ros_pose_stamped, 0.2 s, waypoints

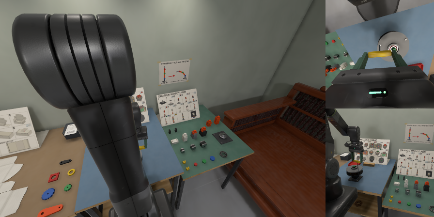R 344 -46 200, 0 0 -100, 14 99 0, 71. Base. Camera -87 -30 740, 77 -27 -58, -33 -94 0
pose: {position: {x: 0.3441, y: -0.0455, z: 0.2004}, orientation: {x: -0.072, y: -0.997, z: 0.001, w: 0.002}}
gripper: {position: 0.0709}
base: {forward: 0.0000, left: 0.0000, turn_left: 0.000}

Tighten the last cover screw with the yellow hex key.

pose: {position: {x: 0.3441, y: -0.0455, z: 0.2002}, orientation: {x: 0.011, y: -1.000, z: 0.001, w: 0.002}}
gripper: {position: 0.0611}
base: {forward: 0.0000, left: -0.0001, turn_left: 0.000}
